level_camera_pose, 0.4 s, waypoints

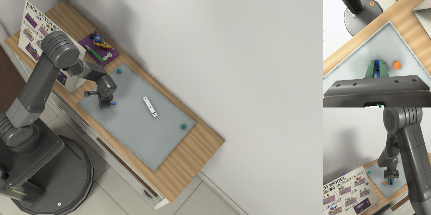R -151 1502 608, -19 98 -5, -27 0 96, 13. Base. Camera 2376, 10 92 37, 99 -11 0
R462876402481598495473500596013 B500500500

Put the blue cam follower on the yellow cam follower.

R467868411481598503515500599000
